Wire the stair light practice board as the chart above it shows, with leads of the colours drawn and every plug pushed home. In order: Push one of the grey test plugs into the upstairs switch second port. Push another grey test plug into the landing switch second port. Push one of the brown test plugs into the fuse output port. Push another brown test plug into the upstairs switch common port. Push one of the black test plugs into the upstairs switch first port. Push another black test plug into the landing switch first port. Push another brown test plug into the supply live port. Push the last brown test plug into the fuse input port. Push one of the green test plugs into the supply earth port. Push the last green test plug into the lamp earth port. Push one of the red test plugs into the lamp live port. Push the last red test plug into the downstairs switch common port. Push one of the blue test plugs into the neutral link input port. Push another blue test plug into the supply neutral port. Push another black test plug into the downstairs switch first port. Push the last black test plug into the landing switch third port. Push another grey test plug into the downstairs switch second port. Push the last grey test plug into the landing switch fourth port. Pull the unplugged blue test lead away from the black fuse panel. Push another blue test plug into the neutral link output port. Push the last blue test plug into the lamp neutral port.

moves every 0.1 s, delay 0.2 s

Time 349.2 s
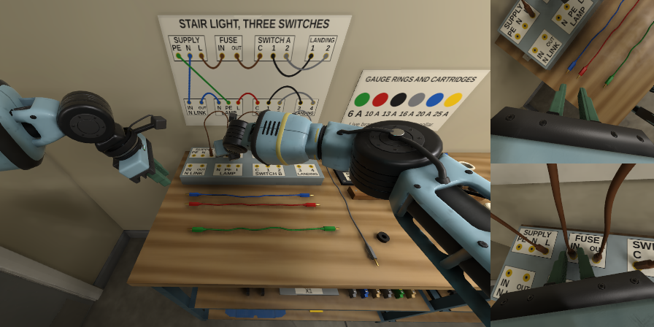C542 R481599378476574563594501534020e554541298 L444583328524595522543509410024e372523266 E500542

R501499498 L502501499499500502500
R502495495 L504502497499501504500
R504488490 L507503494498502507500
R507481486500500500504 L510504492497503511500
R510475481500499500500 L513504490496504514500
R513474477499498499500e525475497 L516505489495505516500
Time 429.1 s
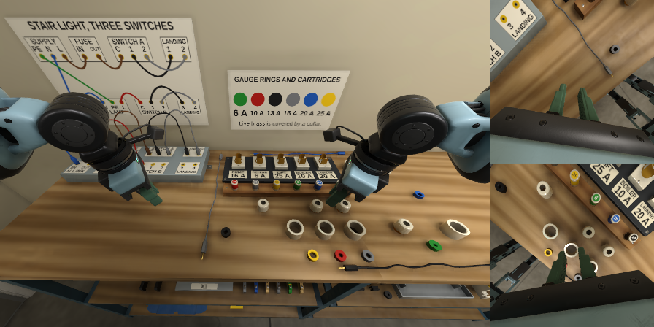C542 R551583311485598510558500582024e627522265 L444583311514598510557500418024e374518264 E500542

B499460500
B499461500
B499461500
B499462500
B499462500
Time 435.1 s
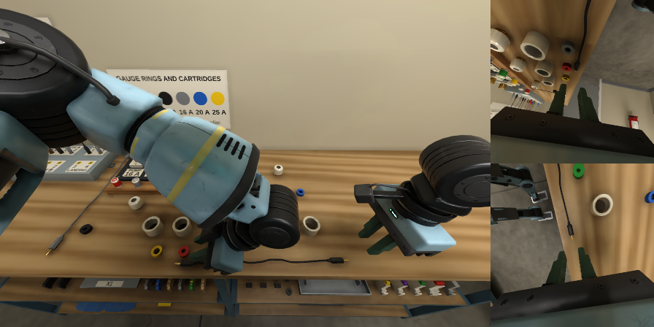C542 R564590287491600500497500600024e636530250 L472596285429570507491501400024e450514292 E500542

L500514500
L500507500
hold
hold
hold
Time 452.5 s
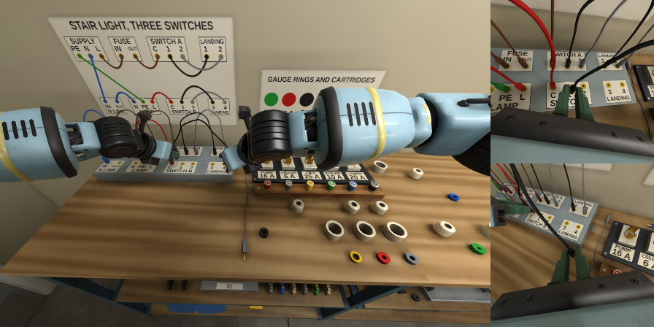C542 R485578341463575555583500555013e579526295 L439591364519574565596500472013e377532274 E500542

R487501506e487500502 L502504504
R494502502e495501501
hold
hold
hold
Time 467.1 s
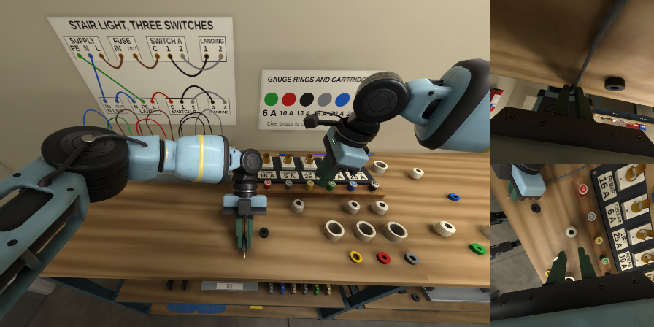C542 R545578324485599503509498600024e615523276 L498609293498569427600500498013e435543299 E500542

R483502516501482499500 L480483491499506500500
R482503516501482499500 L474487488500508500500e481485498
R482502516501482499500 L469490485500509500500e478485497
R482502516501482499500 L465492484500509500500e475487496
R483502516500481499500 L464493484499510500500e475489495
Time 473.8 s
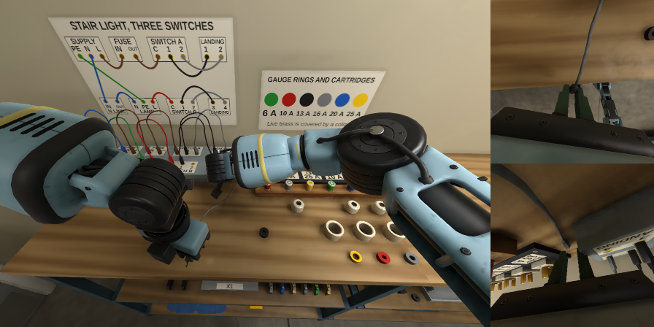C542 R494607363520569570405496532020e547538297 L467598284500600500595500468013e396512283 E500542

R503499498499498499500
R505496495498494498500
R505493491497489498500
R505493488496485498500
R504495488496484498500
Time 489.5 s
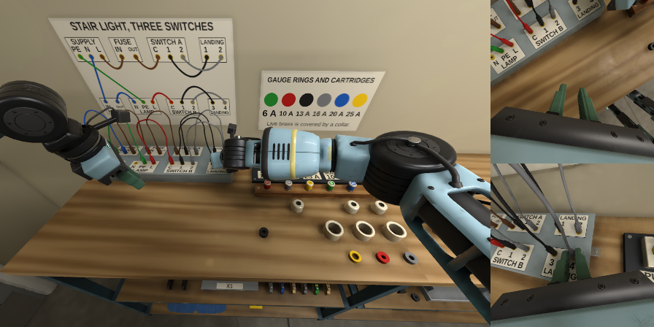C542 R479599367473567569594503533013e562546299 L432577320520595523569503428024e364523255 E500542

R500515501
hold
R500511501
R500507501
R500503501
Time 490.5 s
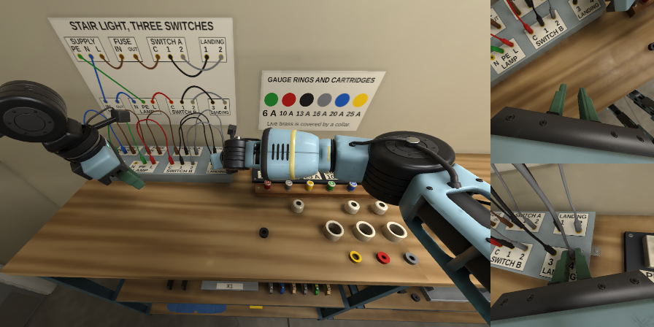C542 R479600367474568568594503533013e562546299 L432577319520595523569503428024e364523254 E500542

R500499500500501500510
R500499500500501500507
R500499499500500500500
R501498497 L504502497499501501500
R502495495 L508503493498503502500
R504489490 L514505489497505503500
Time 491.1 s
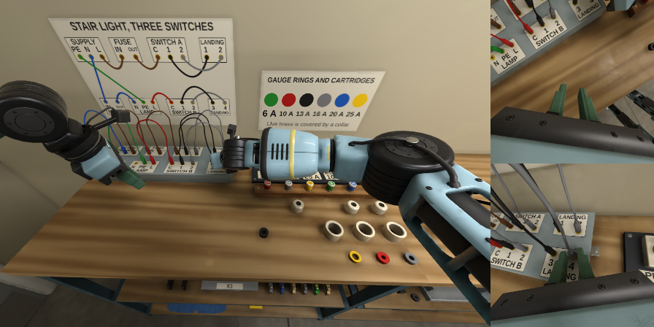C542 R479600367474568568595503532020e562545299 L432577319520595523569503428024e364522255 E500542

R507483484500500500503 L519507485496506503500
R511478479499499500500 L521508483495507503500
R515475475498498499500e524478497 L520508483494507503500
R522477472497496497500 L516506487496505503500
R529482470495494495500 L511504491497503502500
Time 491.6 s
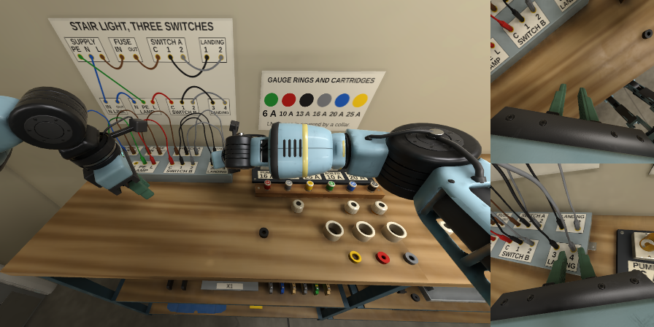C542 R483591359474569568594503533023e571538298 L441581312516598514561501421024e369520261 E500542

R537489469492491494500 L506502496498502501500
R543495469490489493500e544483485
R546498469490488492500 L500500500
R547499469490488491500
R547499468489488491500
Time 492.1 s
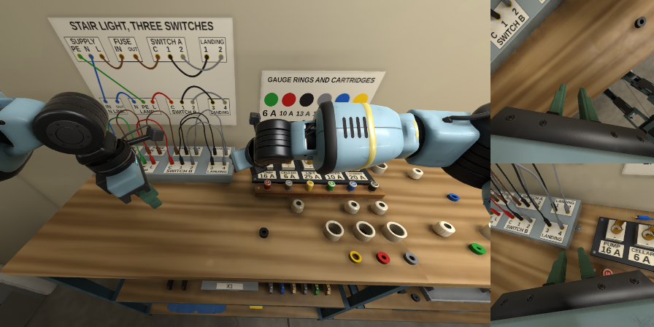C542 R501584342472579555588499547023e593529291 L445582309514599509557499418024e371519264 E500542

R547499468489487491500
R548499469489487491500e537494475
R548499469489488491500e534494473 Le500499500
R548498469489488491500e532495472
R547499468489487491500
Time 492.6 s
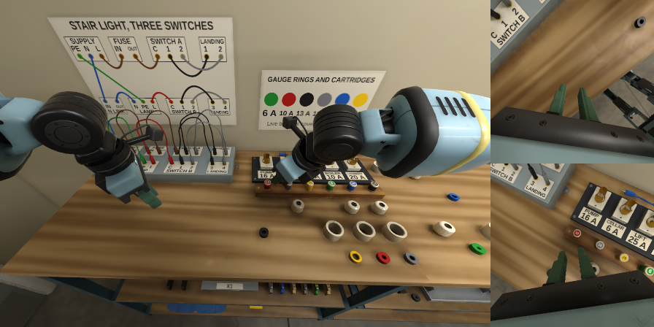C542 R526583325475591533575496566023e613526278 L445582309514599509557500418024e371519264 E500542

R543498472490489492500
R537499476491491493500
R527499483494493495500
R517499490496495497500
R509500495
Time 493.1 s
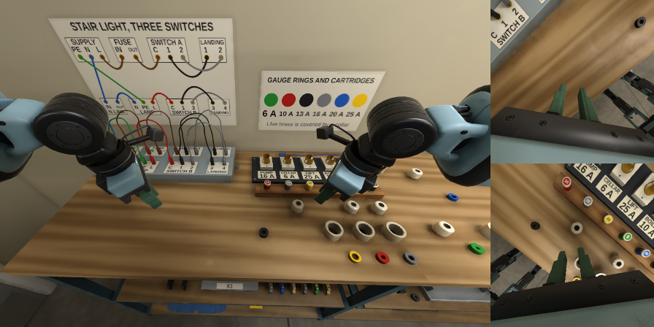C542 R548582311484598513560499580023e625527266 L445582309514599509557499418024e371519264 E500542

hold
hold
hold
B500499500
B500497500
B500493500
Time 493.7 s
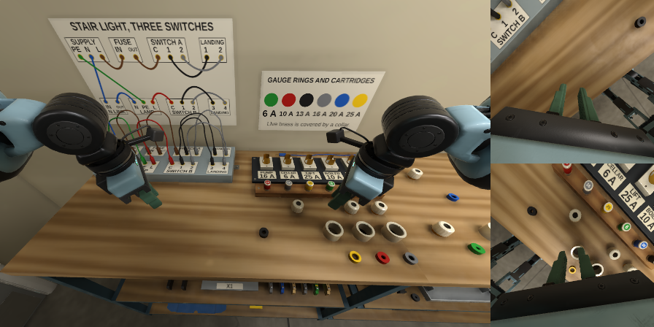C542 R552582309485598510558500582023e627527264 L445582309514599509557499418024e371519264 E500542

B500489500
B500485500
B500481500
B499478500
B499475499
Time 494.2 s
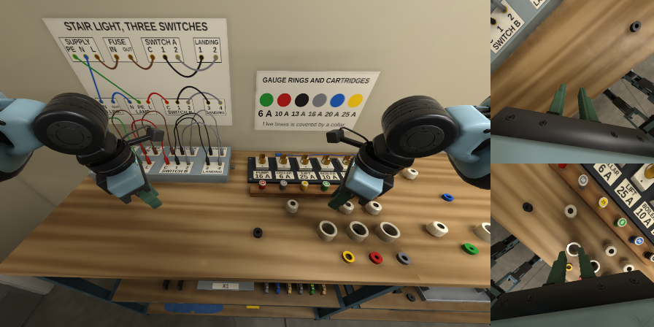C542 R552582309485598510558500582023e627527264 L445582309514599509557499418024e371519264 E500542

B500472499
B501469499
B500467500
B500465500
B500464500
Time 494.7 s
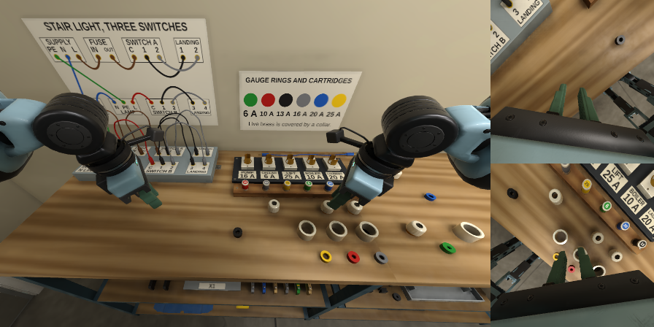C542 R552582309485598510558500582023e627527264 L445582309514599509557499418024e371519264 E500542

R500500500 B500463499
B500462499
B500461499
B500461500
B500461500
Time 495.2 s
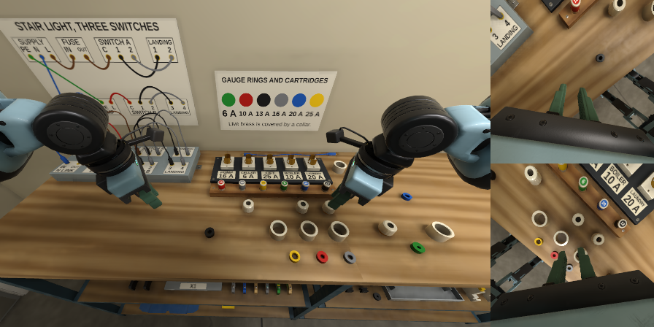C542 R552582309485598510558500582023e627527264 L445582309514599509557499418024e371519264 E500542

B500462499
B500463499
B500464500
B500466500
B500469499
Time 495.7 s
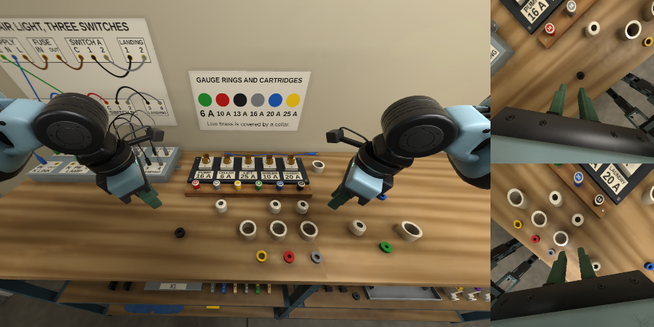C542 R552582309485598510558500582023e626527265 L445582309514599509557499418024e371519264 E500542

B500471499
B500474500
B500477500
B500480500
B500484500
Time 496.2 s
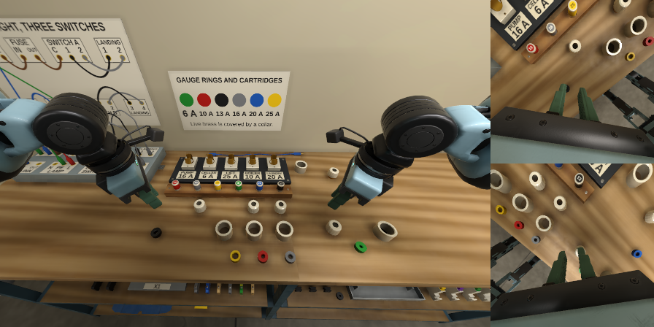C542 R552582309485598510558500582023e626527265 L445582309514599509557500418024e371519264 E500542

B500488500
B500491499
B500495500
hold
hold
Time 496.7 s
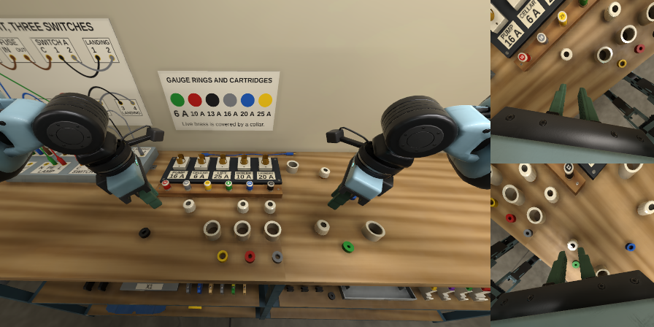C542 R552582309485598510558500582023e626527265 L445582309514599509557500418024e371519264 E500542

hold
hold
hold
R500501506501500501503
R498501512501501502500
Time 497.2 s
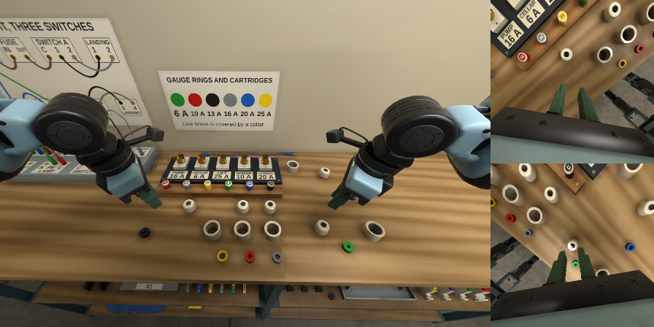C542 R552582309485598510558500582023e626527265 L445582309514599509557499418024e371519264 E500542

R496502522502502503500
R495503531504502504500
R494504540505503505500
R494504546506504506500e489503514
R493504550506504507500e488504514
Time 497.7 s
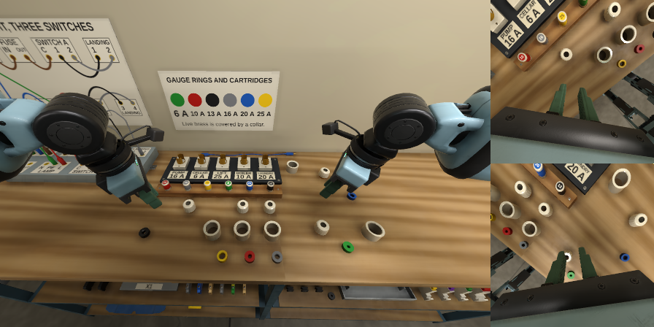C542 R550584322480597516561500579026e624529269 L445582309514599509557500418024e371519264 E500542

R493504551506504507500e486507516
R492504551507504507500e484507517
R492504551507503507500
R493504551507503507500
R493505551506504507500
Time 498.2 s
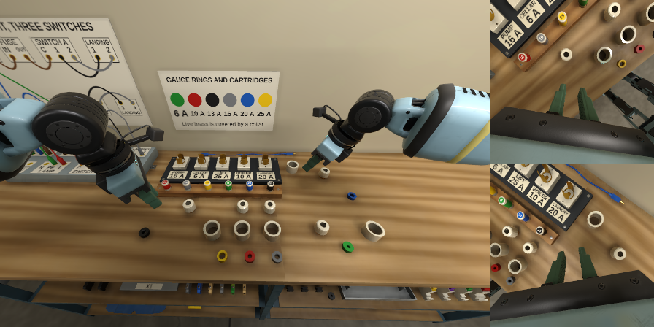C542 R546586349469591528566499575026e615533278 L445582309514599509557500418024e371519264 E500542

R493504551507504507500
R493503551507504507500e476511517
R493505548506504506500e473510517
R494508545505504505500
R495514539505503504500
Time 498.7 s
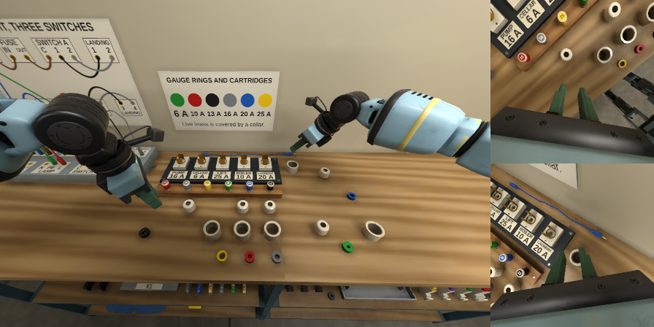C542 R542588376461583540571500570026e603540288 L445582309514599509557500418024e371519264 E500542

R497518533504502503500
R498519524502501502500
R499518516
R500515510
R500510506
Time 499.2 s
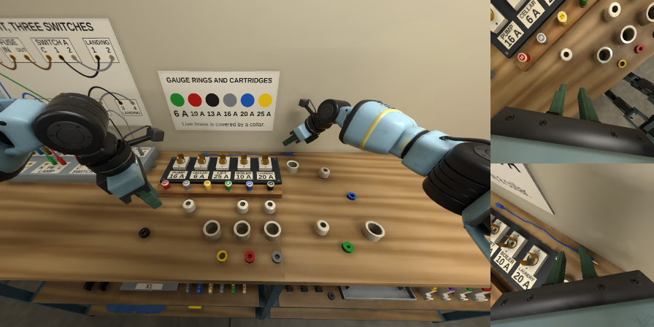C542 R541597392458579545573500568026e588549294 L445582309514599509557500418024e371519264 E500542

R500504503
hold
hold
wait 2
R498504500501499501500
R495509500502498501500
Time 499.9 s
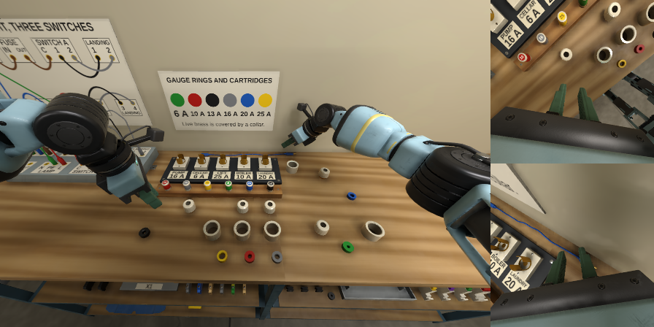C542 R541600393458579545573500568026e586550295 L445582309514599509557499418024e371519264 E500542

R493516500502497502500
R490519500502496502500
R491519501502497502500
R492515502501498501500
R495514503
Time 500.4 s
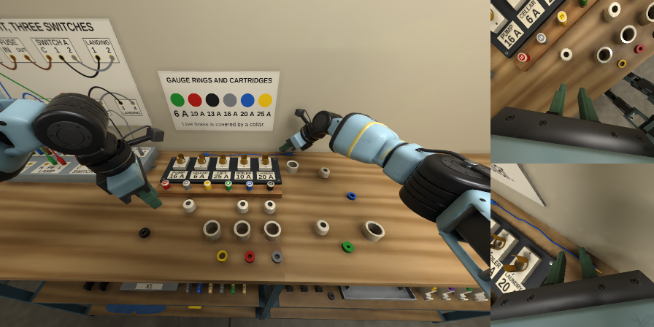C542 R537607393454576545570500572026e583556295 L445582309514599509557499418024e371519264 E500542

R496512503
R498509502
R498505502
hold
R499501500
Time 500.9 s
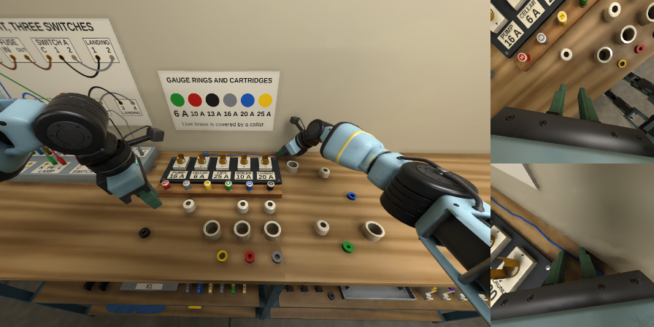C542 R535613395453576545569500572026e577560295 L445582309514599509557499418024e371519264 E500542

hold
R501500500500500500475
R500500500
R500500500
hold
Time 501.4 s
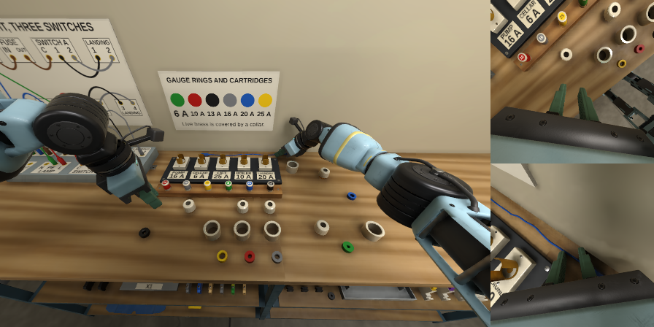C542 R535613395453576545569500572010e577560296 L445582309514599509557499418024e371519264 E500542

hold
hold
R500499499
R500497498
R500494496
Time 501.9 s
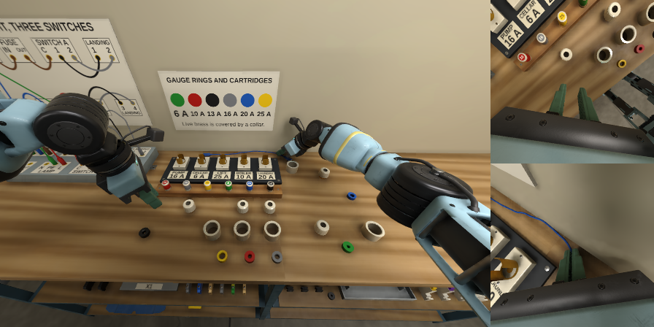C542 R535613395453576545569500572002e577560295 L445582309514599509557499418024e371519264 E500542

R500489493e519491496
R501485489e525487496
R500481486e526485494
R500478486e524485493
R500476488e519485495
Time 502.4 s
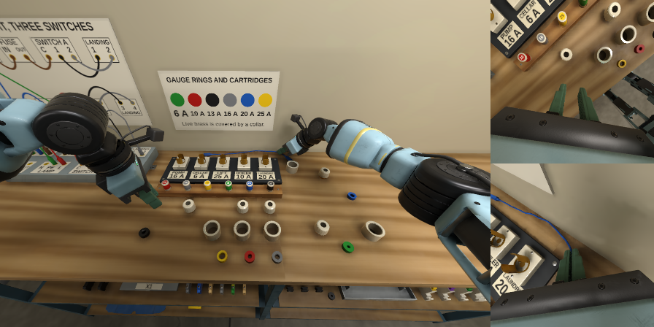C542 R535607390453576545569500572002e588555294 L445582309514599509557499418024e371519264 E500542

R500480491e513487496
R500484495
R500490498
hold
hold
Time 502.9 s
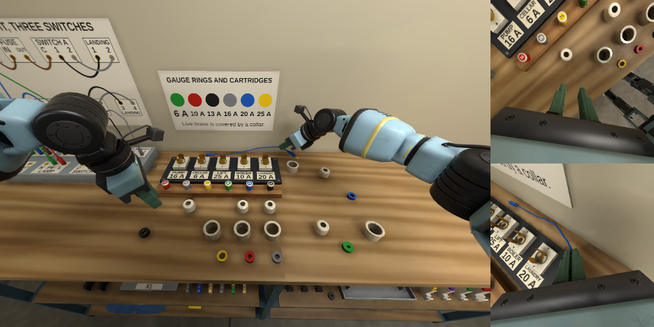C542 R535597386453576545569500572002e594549292 L445582309514599509557499418024e371519264 E500542

hold
hold
hold
B500499500
B500496500
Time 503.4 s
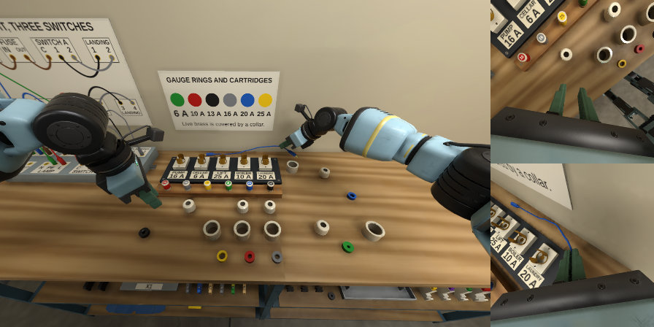C542 R535597386453576545569500572002e594549292 L445582309514599509557499418024e371519264 E500542

B500493500
B500490500
B499487500
B499484500
B499481500
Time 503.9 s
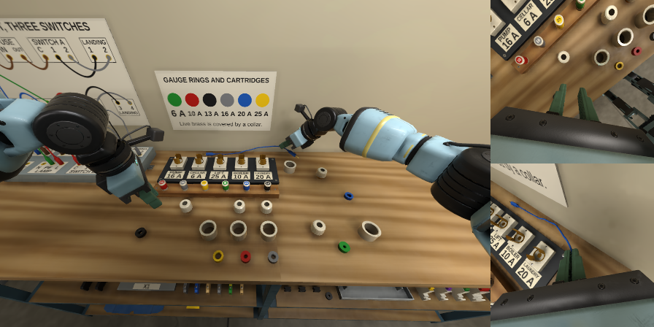C542 R535597386453576545569500572002e594549292 L445582309514599509557499418024e371519264 E500542

B499479500
B499476500
B500474500
B499471500
B499469500
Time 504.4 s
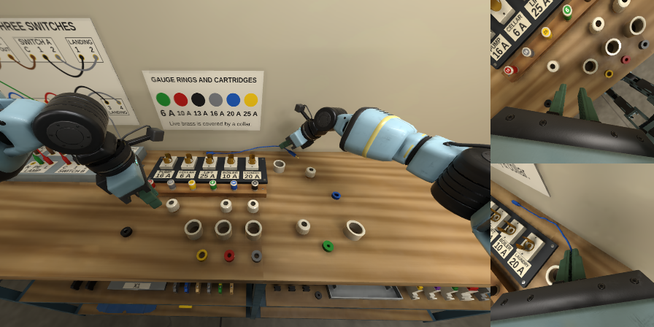C542 R535597386453576545569500572002e594549292 L445582309514599509557499418024e371519264 E500542

B499468500
B499466500
B499464501
B499463501
B498462500
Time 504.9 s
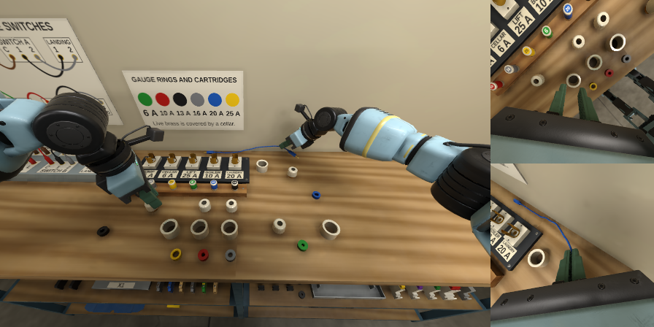C542 R535597386453576545569500572002e594549292 L445582309514599509557499418024e371519264 E500542

B498461500
B499461500
B499460500
B499460500
B498460500
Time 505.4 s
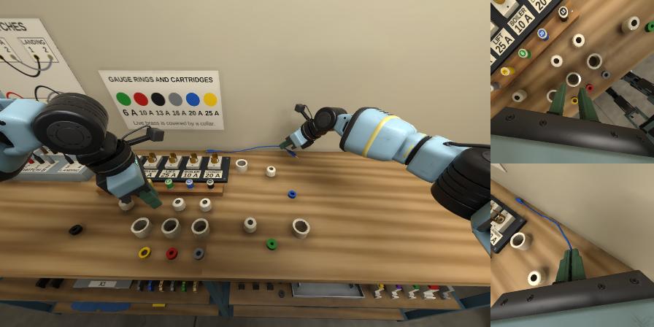C542 R535597386453576545569500572002e594549292 L445582309514599509557499418024e371519264 E500542

B498461500
B499461500
B499462500
B499463500
B499464500
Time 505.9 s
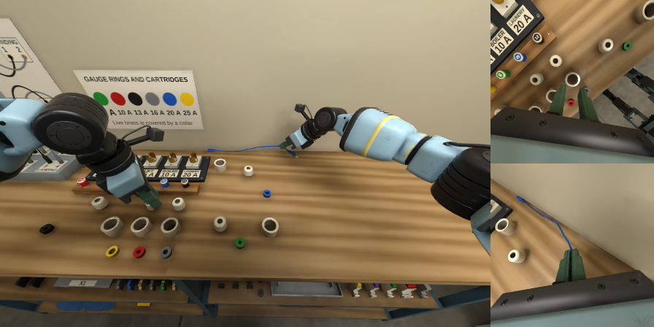C542 R535597386453576545569500572002e594549292 L445582309514599509557499418024e371519264 E500542

B499465500
B499467500
B499469500
B499471501
B499474501
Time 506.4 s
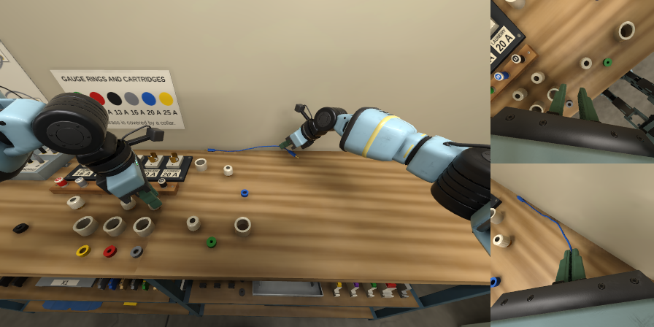C542 R535597386453576545569500572002e594549292 L445582309514599509557500418024e371519264 E500542

B499476500
B499478500
B499481500
B499484500
B500486500
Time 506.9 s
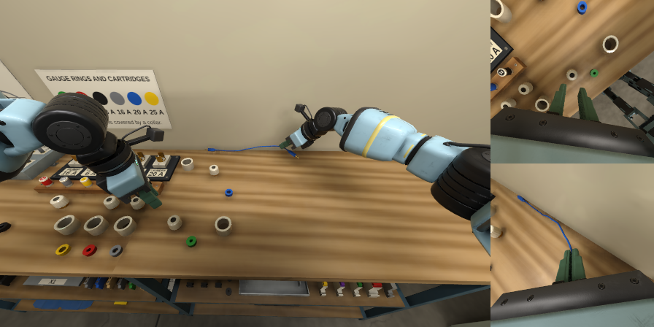C542 R535597386453576545569500572002e594549292 L445582309514599509557500418024e371519264 E500542

B500489500
B500492500
B500495500
hold
hold
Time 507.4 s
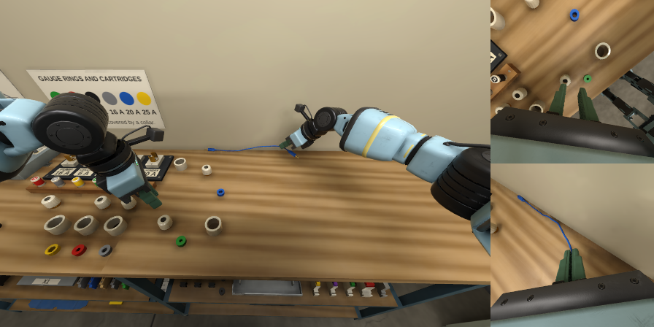C542 R535597386453576545569500573002e594549292 L445582309514599509557500418024e371519264 E500542

hold
hold
hold
R499500496500501500500 L501500503500502501500
R498500490499503500500 L503501506500504502500
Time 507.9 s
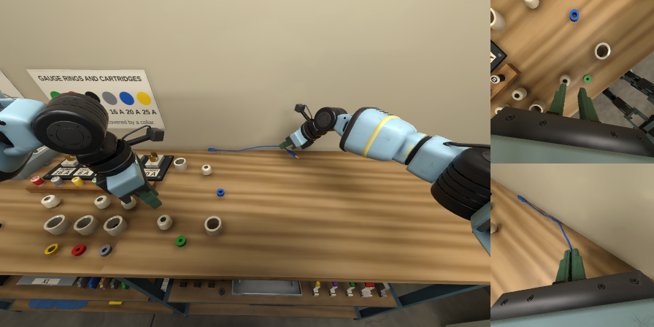C542 R535597386453576545569500572002e594549292 L445582309514599509557499418024e371519264 E500542

R497500482498505499500 L505501511501508503500
R496499475498506499500 L507501516501511505500
R494499468498507499500 L509502521501514506500
R493500464497509499500e517482491 L510502524502516507500
R492500462496510498500 L510503525502517507500
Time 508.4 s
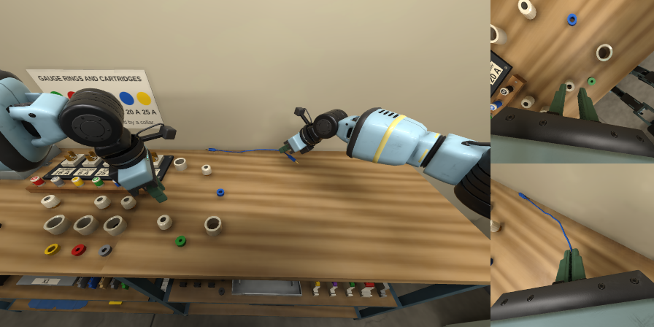C542 R533597375458578547575501566002e602544288 L448583316509599508543504410024e378518271 E500542

R492500462496510498500 L510502525502517507500e526495520
R492500462497510499500 L510502525502517507500
R493500462497510499500 L510502525502517508500
R493500461496510499500 L511503525501517508500
R493500462496510498500e502493498 L511502526502517507500
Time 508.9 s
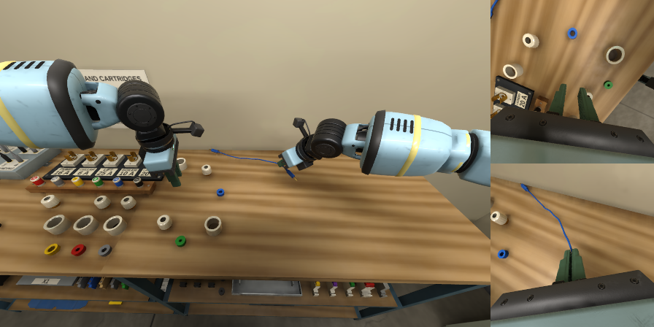C542 R529597355469581550586501551002e608537284 L453584329498599510511511401024e391517281 E500542

R492500462496510498500e499492500 L510502526502517507500
R492500462497510498500e498493501 L510502525502517507500
R493500461497510499500e496496502 L510502525502517507500
R493500461496510499500e492495504 L511502526502518507500
R492500461496510498500 L511502526502518508500
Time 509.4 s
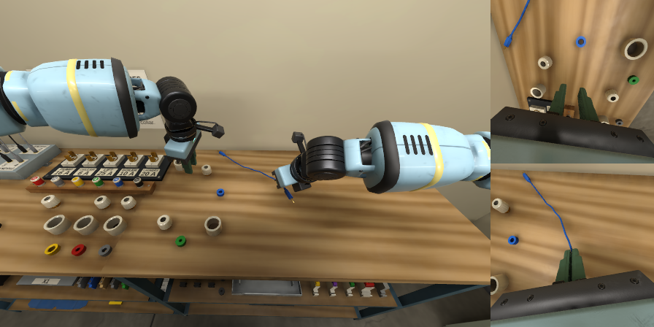C542 R525597334481585550594501534002e607534284 L459585343489598515478512403024e404518289 E500542

R492500462497509498500 L510502526502517508500
R493500466497508499500 L510502526502517507500
R495500472497507499500 L511501526502517507500
R496500479498506499500 L511501526502517507500e525505507
R497500486499504499500 L511503526502517507500e526504506
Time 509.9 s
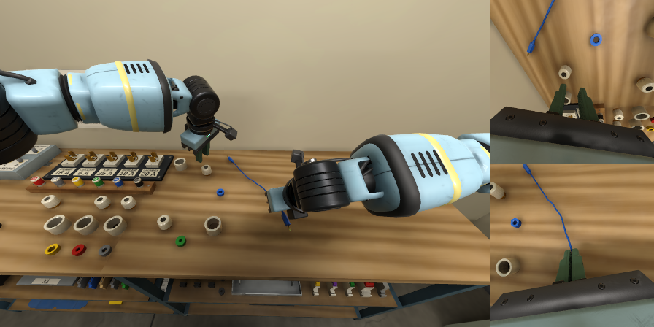C542 R521597315491588547598500518002e602533287 L465586357481595523446510416024e418521294 E500542

R499500494 L511502527502517507500
L511501526502517507500
R500500500 L511501523502515507500
L509502519501513506500
L506501514501509504500
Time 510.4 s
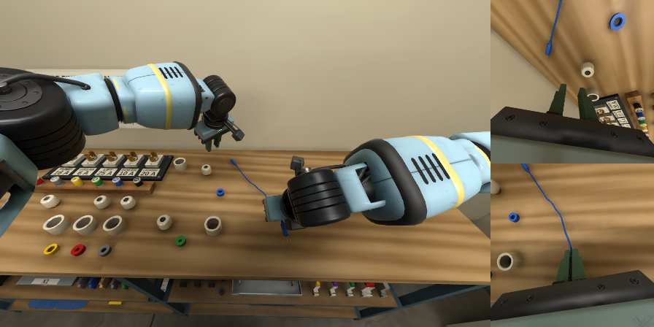C542 R521596311493588547599500514002e600532288 L471587371477592532423503437024e431525297 E500542

L504500509501506502500
L502500505
hold
hold
hold
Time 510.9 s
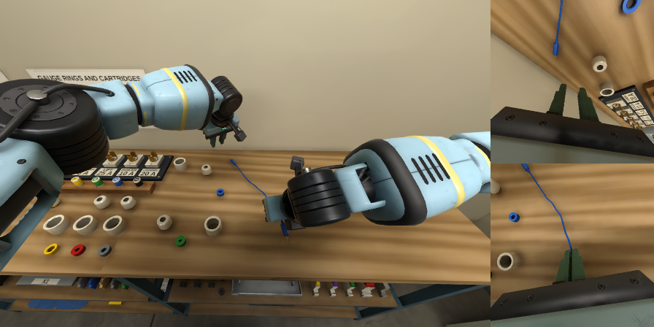C542 R521596311493588547599500515002e600532288 L473587375477591535417500445024e436527297 E500542

hold
L503501499502500501500
L507503499504501502500
L513506499506501504500
L518508499509500506500
L523511499512500508500e525499498
